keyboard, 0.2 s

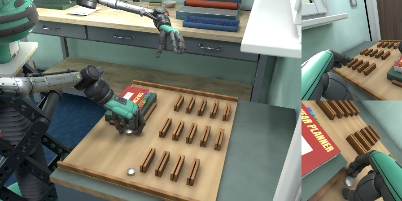R -73 555 742, 4 100 0, 100 -4 -1, 31, tips 15 24 124, 24 70 125, 7 70 126, -10 40 66, -21 39 60. L 64 443 1107, -11 78 -62, -59 45 67, 96, tips 15 12 123, 21 -106 124, 4 -106 125, -13 -107 122, -28 -104 102. Base. Camera 580, 0 52 86, 100 0 0

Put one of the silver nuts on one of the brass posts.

R> f1
